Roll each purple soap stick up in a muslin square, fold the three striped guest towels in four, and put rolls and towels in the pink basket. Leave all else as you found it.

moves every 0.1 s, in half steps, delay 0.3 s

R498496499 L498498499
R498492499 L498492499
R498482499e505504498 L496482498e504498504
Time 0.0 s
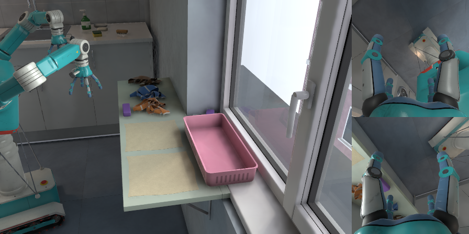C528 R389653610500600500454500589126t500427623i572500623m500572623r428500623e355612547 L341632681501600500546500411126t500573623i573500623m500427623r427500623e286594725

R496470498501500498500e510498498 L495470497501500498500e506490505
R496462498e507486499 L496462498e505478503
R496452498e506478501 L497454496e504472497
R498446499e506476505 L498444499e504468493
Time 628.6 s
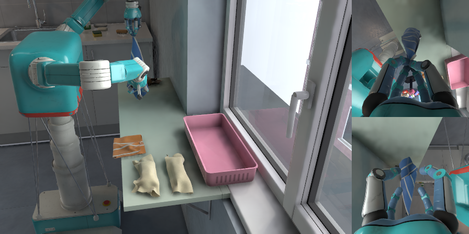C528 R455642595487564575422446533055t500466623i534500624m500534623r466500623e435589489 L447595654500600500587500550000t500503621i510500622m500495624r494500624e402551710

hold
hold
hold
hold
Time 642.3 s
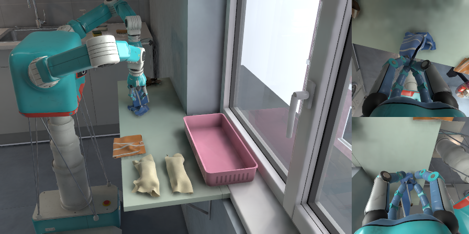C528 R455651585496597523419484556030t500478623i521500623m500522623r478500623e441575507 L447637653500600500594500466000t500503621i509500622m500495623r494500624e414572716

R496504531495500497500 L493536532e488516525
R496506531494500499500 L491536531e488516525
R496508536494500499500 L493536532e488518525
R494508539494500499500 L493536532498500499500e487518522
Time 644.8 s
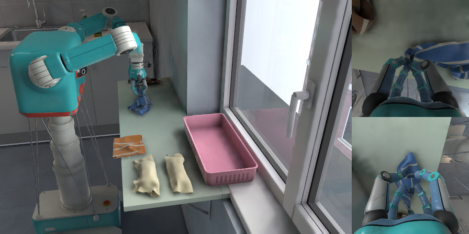C528 R452662625500600500418500558030t500478623i521500623m500522623r478500623e447580558 L441677686500600500594500465000t500503621i509500622m500495623r494500624e401591737

R524512537511494501500
R527514540511492501500
R524514541511492501500
R524514541511492501500
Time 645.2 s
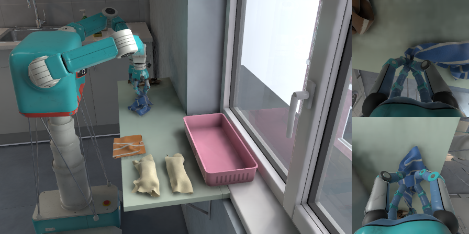C528 R456665631499600506416496554030t500478623i521500623m500522623r478500623e448585560 L441677686500600500594500465000t500503621i509500622m500495623r494500624e401591737

R525514539512492499500
R521510530509494500500e496524516
R513506520506496501500e497516514
R505502512504498500500e498508508
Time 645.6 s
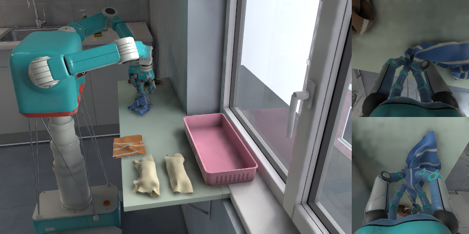C528 R462668640498599514413491548030t500478623i521500623m500522623r478500623e448593565 L441677686500600500594500465000t500503621i509500622m500495623r494500624e401591737

hold
hold
hold
hold
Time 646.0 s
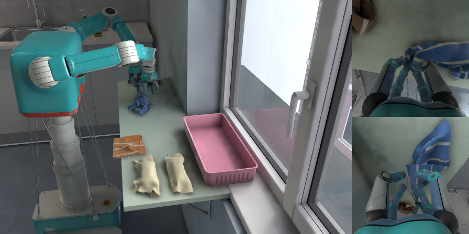C528 R464670643497598517412489546030t500478623i521500623m500522623r478500623e447595567 L441677686500600500594500465000t500503621i509500622m500495623r494500624e401591737

R496504503498496499500
R494514508498492499500
R493524514497490496500
R491528518497486496500
R488530519496484496500
R488532519496486496500
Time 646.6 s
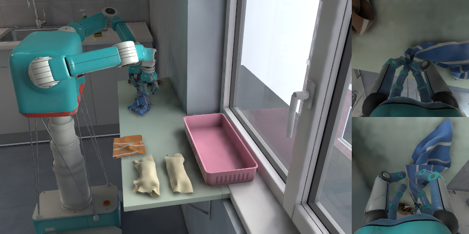C528 R464672645497599516410490543030t500478623i521500623m500522623r478500623e446598570 L441677686500600500594500465000t500503621i509500622m500495623r494500624e401591737

R493534514496490498500
R496534509498492499500
R497536505
R497536501e493518510
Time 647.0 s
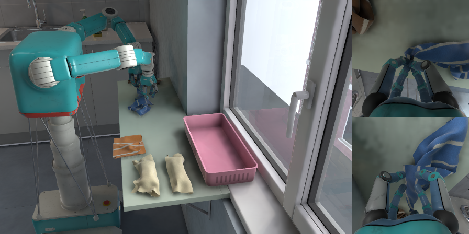C528 R462680649498599512406494533030t500478623i521500623m500522623r478500623e444604576 L441677686500600500594500465000t500503621i509500622m500495623r494500624e401591737

R498528499e495512506
R500516500e496512503
R498510499
Ri503500502
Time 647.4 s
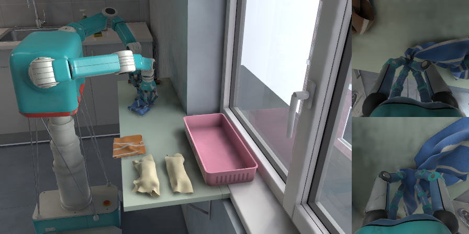C528 R461688649498599512405494531030t500478623i521500623m500522623r478500623e442609578 L441677686500600500594500465000t500503621i509500622m500495623r494500624e401591737

hold
Ri505500503
Ri506500503
Rt500504500i501500503m500496500r504500500
Rt500505500i500500502m500495500r505500500
Ri499500502m500495500r505500500
Rt500505500i499500502m500494500r506500500
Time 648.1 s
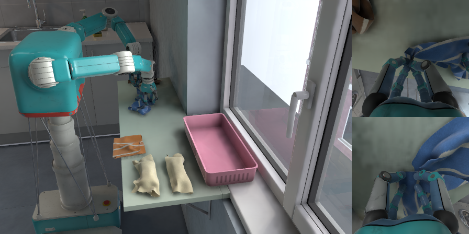C528 R461689649498599511405495531029t500479623i519500621m500521623r479500623e442609579 L441677686500600500594500465000t500503621i509500622m500495623r494500624e401591737

Rt500505500i499500502m500494500r506500500
Rt500505500i499500502m500493499r506500500
Rt500505500i498500501m500498499r506500499
Rt500505500i497500501r506500500
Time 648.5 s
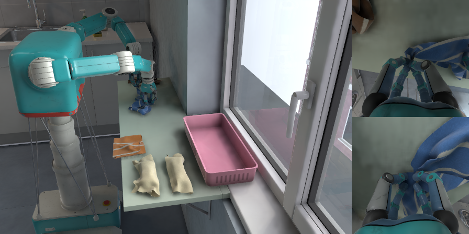C528 R461689649498599512405494531019t500485623i515500622m500518624r485500624e442609579 L441677686500600500594500465000t500503621i509500622m500495623r494500624e401591737

Rt500505500i502500501r506500500
Rt500505500r505500500
Rt500505500r506500499
Rt500505499r508500501
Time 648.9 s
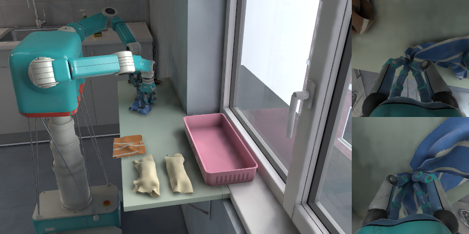C528 R461689649498599512405494531013t500491623i513500622m500518624r491500624e442609579 L441677686500600500594500465000t500503621i509500622m500495623r494500624e401591737

Rt500506500r508500501
Rt500507499r509500499
Rt500507499r504500498
Rt500512493i490500496m500487494r518500491
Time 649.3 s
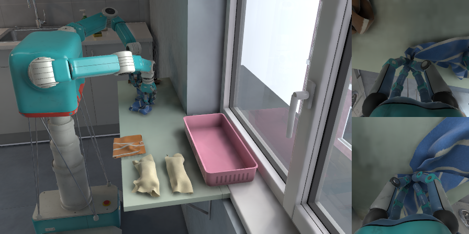C528 R461689650498599512405495531010t500494624i514500622m500517624r495500626e442609579 L441677686500600500594500465000t500503621i509500622m500495623r494500624e401591737

Rt500520486i478500488m500475486r532500480
Rt500526479i471500479m500469478r542500468
Ri477500483m500477483
Rt500525482
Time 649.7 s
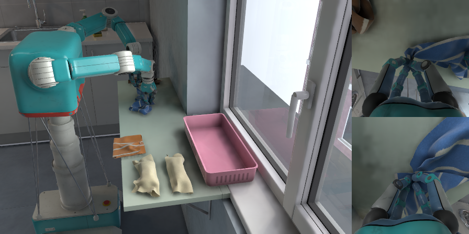C528 R462688650499599512405495531000t500495625i508500620m500508620r495500627e442609578 L441677686500600500594500465000t500503621i509500622m500495623r494500624e401591737

Rt500524482
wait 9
R497502496
R497494496
R498482495
R496472494
R496468494
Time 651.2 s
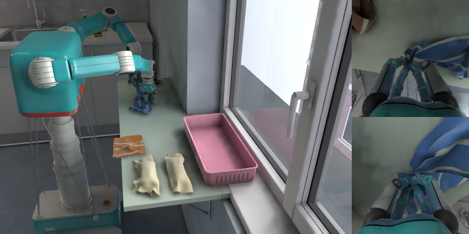C528 R461688649498599512405495531000t500496624i507500619m500506619r496500627e442609578 L441677686500600500594500465000t500503621i509500622m500495623r494500624e401591737

R496466494
R498466495
R496470494t500523482r539500468
R498474495r533500466
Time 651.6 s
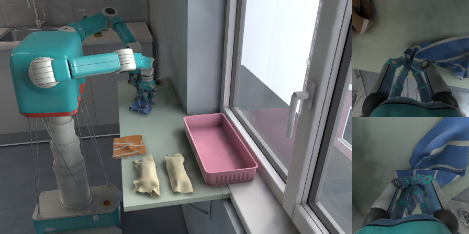C528 R461684648498599512405495531000t500496624i507500619m500506619r496500627e444606576 L441677686500600500594500465000t500503621i509500622m500495623r494500624e401591737

R499482497t500521484i482500487m500481487r531500470
R498490499t500513490i490500494m500490494r521500481
Rt500506495i500500499m500499500r511500491
Rt500503497i504500502m500503502r507500495
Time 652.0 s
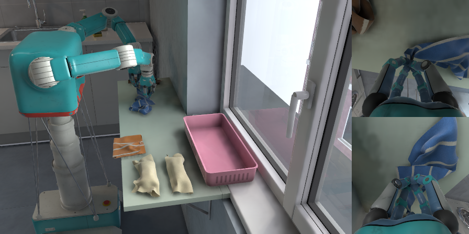C528 R461677647498599512405495531000t500497624i507500619m500506619r495500627e445601574 L441677686500600500594500465000t500503621i509500622m500495623r494500624e401591737

Rt500503498m500503502r507500496
Rt500503497r507500496
R498496499t500500499i504500503m500502503r502500499 L498496499
Ri501500502m500500502e501500498 Le497502501
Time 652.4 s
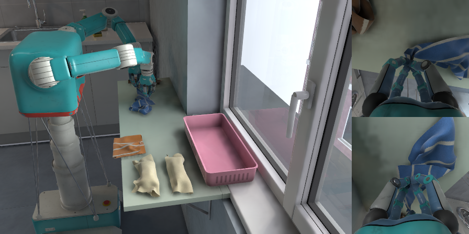C528 R461677647498599512405494531000t500495623i510500620m500509621r493500625e445601574 L441677686500600500594500465000t500503621i509500622m500495623r494500624e401591737

Rm500499502r501500499e504502497 Le497508501
R498496499i497500501m500496501r502500499e504508496 L499496502e494512504
Ri496500500m500495500e504510496 L500494500e491516504
Ri496500500m500494500e504514496 Le491520504
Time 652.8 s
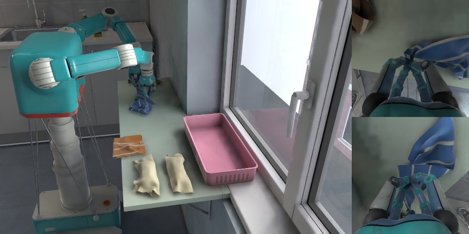C528 R461677647498599512405494531003t500494622i512500623m500510623r492500625e445601574 L441677686500600500594500465000t500503621i509500622m500495623r494500624e401592737

Rt500496500i495500500e505516494 Le491520504
Ri494500500e504514496 Le493520505
Ri493500499e504514497 Le494520504
Rt500503498i491500495m500489494r510500495e504516496 L498500499e494522504
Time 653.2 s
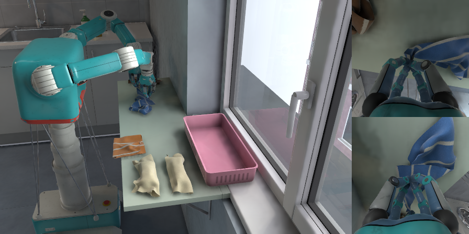C528 R461677647498599512405494531000t500493622i510500624m500507625r491500626e446604572 L441677686500600500594500465000t500503621i509500622m500495623r494500624e399596738

R498500499t500512492i480500485m500478484r522500485e504516496 Le494522504
Rt500519486i472500475m500468473r530500474e504510497 L500498500e495516502
R497498501t500512492i479500484m500476482r523500483 Le496508503
Rt500504498i489500493m500486491r512500492
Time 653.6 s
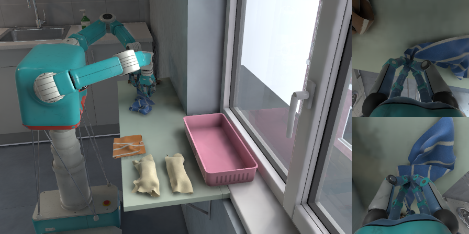C528 R461677647498599512405494531000t500493621i507500624m500506624r493500625e447607571 L442677686500600500594500466000t500503621i509500622m500495623r494500624e397601739

Rt500498501i498500498m500494497r504500498
Rr504500498
Rm500494496r504500497
hold
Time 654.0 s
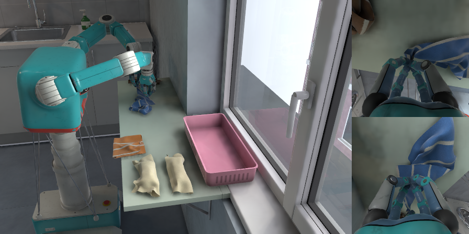C528 R461677647498599512405494531000t500493620i507500623m500506624r493500624e447608571 L442677686500600500594500465000t500503621i509500622m500495623r494500624e397602739

Rr505500497
R499500502t500499500i499500498m500497497r502500498
R500500504502500501500t500492501i507500499m500507499r492500500
R501502507505500503500t500485502i515500501m500517500r482500501
R501506507506500505500t500484502i516500501m500519500r480500501
R503506508504500504500t500490501m500515501r486500501
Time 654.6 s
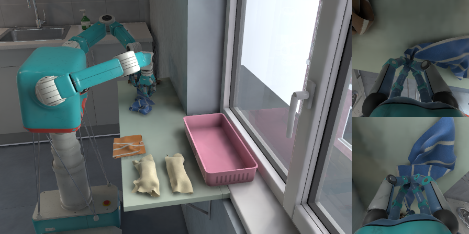C528 R461677647498599512405494531001t500492621i509500622m500507623r492500624e447608572 L442677686500600500594500465000t500503621i509500622m500495623r494500624e397602739

R503506513505500503500m500508500
R501506512507502504500m500503500r499500499
R502506510506502505500i501500500
R502506510504500504500m500499500r501500499
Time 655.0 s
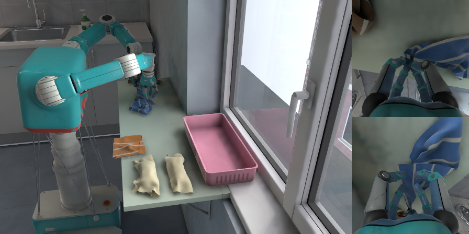C528 R462679649495599516405490531034t500476623i523500623m500524623r474500624e448611572 L442677686500600500594500466000t500503621i509500622m500495623r494500624e397602739

R501508512505500503500i499500500m500499500r501500500
R502504510505500503500r501500500
R501502507504500502500
R500500504502500501500r501500500
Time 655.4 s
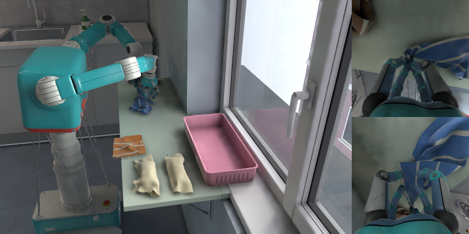C528 R462681652492598520406486531036t500476623i525500623m500525623r474500623e448615572 L442677686500600500594500466000t500503621i509500622m500495623r494500624e397602739

hold
R498498499
hold
R498498499
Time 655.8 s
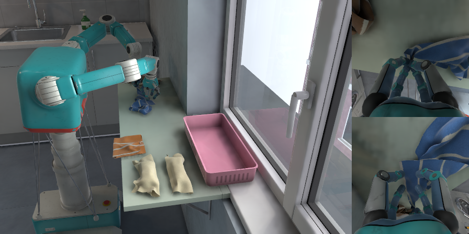C528 R463682653490597522406484531035t500476623i524500623m500524623r475500623e448616573 L442677686500600500594500466000t500503621i509500622m500495623r494500624e397602739

R498502499
R498508499 L499498497
R498514499 L499498493
R498518499 L500498491
R498522499 L500496491
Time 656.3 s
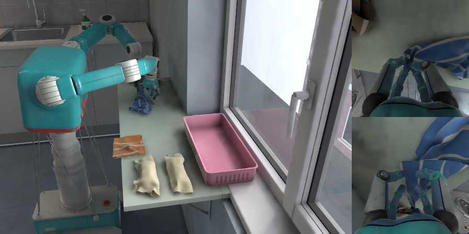C528 R463683653490597522406484531035t500476623i524500623m500524623r475500623e448617573 L442677686500600500594500466000t500503621i509500622m500495623r494500624e397602739

R498522499 L500496491
R499516493496500500500 L499498488
R499508484491500500500t500501501r501500500 L498498486
R498506477487500498500t500502500i498500500m500495499r506500498 L498498486
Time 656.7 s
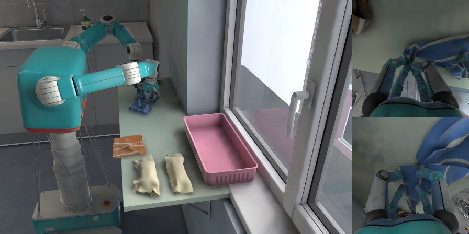C528 R463688653490597522406483530035t500476623i524500623m500524623r475500623e448620573 L442677684500600500594500465000t500503621i509500622m500495623r494500624e399602738

R498504472483500498500t500505498i493500498m500489496r512500495 L499496484
R498504472483500498500t500507497i490500496m500486494r515500494 L497496483
R497504474485500499500t500503499i495500498m500492497r508500497 L497498483
R498500477487500498500t500500501i500500501m500499501r501500501 L498498486
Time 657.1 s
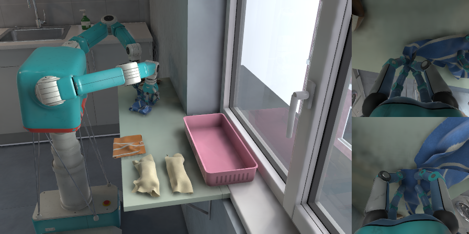C528 R463689649491599513406487532027t500480622i518500621m500521622r480500622e448619574 L442677681500600500594500466000t500503621i509500622m500495623r494500624e401602736

R497498483489500499500i504500503m500503503r497500503e496488504 L499496488
R498498490t500497503i505500503m500504503r496500503
R497500496t500497502 L498498499
Ri503500502 L498498499
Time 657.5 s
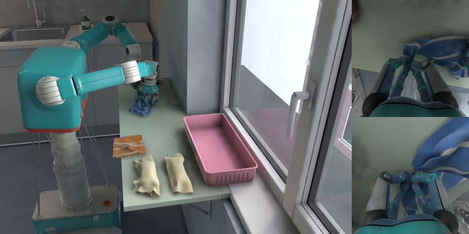C528 R462690644492600504406491533017t500484620i513500620m500514620r487500620e447617574 L442677678500600500594500465000t500503621i509500622m500495623r494500624e403602735

Rm500502501
Ri503500502r498500501
Rt500497502m500502501
hold
Rt500502500i496500499m500495498r506500498
Rt500510496i486500493m500484492r517500492
Rt500517491i476500485m500474484r526500483
R497500501500500500500t500517490i477500484m500476484r524500483
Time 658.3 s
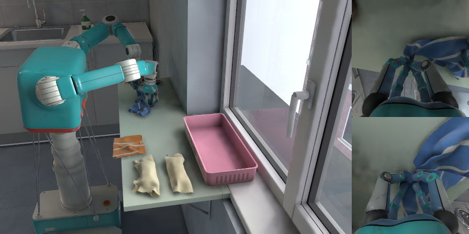C528 R462689643492600503406491533020t500483621i515500621m500516622r484500622e447617574 L442677677500600500594500465000t500503621i509500622m500495623r494500624e403602735

Ri480500487m500482488r519500486
hold
Rt500513492
Rr520500486
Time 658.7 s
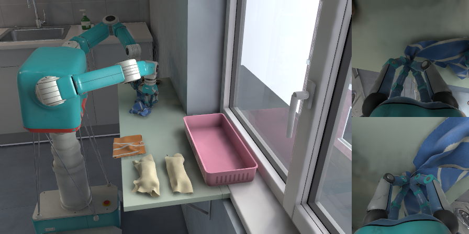C528 R462690643492600503406491533001t500491619i507500618m500505617r494500618e447617574 L442677677500600500594500465000t500503621i509500622m500495623r494500624e403602735

Ri480500486
hold
Rt500514491m500483487
hold
hold
Rm500482487r521500485
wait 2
R498494499i479500485
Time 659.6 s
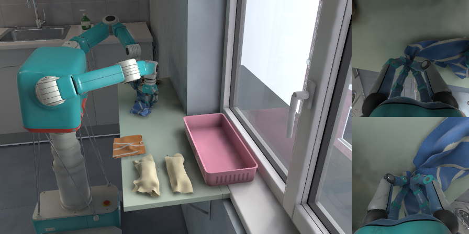C528 R462690643492600503406491533000t500491619i507500619m500505618r494500619e447617575 L442677677500600500594500466000t500503621i509500622m500495623r494500624e403602735

R497486496
R494476495
R494468495r521500484
R494466495
R495468493
R495468493
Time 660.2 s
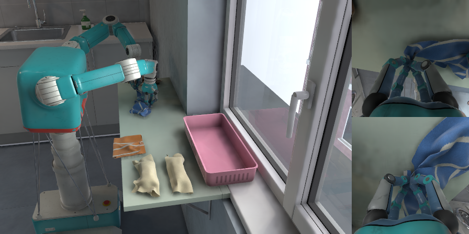C528 R462686643492600503406491533000t500491620i507500619m500504618r494500619e448614573 L442677677500600500594500465000t500503621i509500622m500495623r494500624e403602735

R494468495
R494474495
R496482496
hold
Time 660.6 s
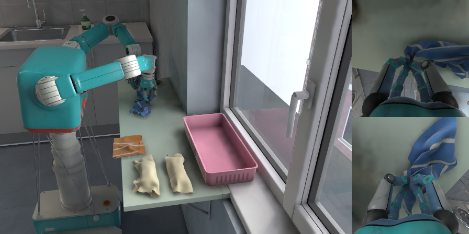C528 R461680641492600503406491533000t500491620i507500619m500504618r494500619e448610571 L442677677500600500594500465000t500503621i509500622m500495623r494500624e403602735

hold
hold
hold
R500486496500502500500 L502486496500508500500
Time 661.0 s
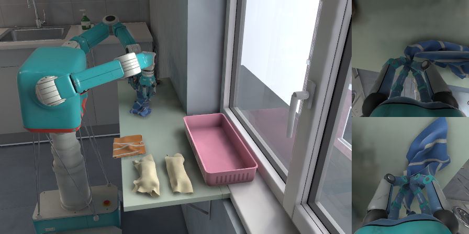C528 R460677641492600503406491533000t500491620i507500619m500504618r494500619e448609570 L442677677500600500594500466000t500503621i509500622m500495623r494500624e403602735

R498474490498504499500 L504474493500516500500
R498462486499504497500e498470486 L505462489500522500500
R500456482499504497500e497464483 L506454487500528500500
R501452480499506497500 L509450487500530500500
R499452479499508497500 L510452485500530500500
